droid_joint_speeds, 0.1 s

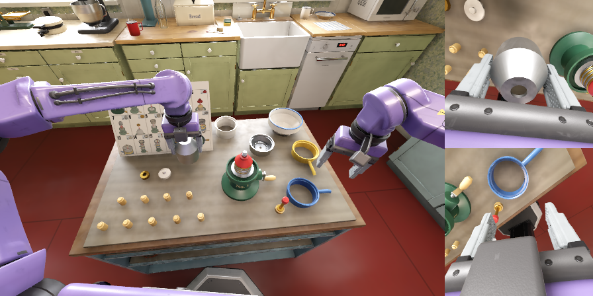R joints 152 65 38 119 80 103 -149, 423 -298 234, 0 1 -100, -36 -93 -1, 75. L joints 124 38 64 104 -37 -96 -84, 482 139 216, 0 0 -100, 16 -99 0, 73. Torso joints 660. Base. Camera 127 4 642, 65 4 -76, 6 -100 0

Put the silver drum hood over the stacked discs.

[0.02, 0.01, 0.00, 0.00, -0.01, 0.02, -0.01, 0.20, 0.02, -0.63, 0.22, -0.44, 0.32, -0.13, 0.27, 0.33, -0.004, 0.000, 0.000, 0.00]
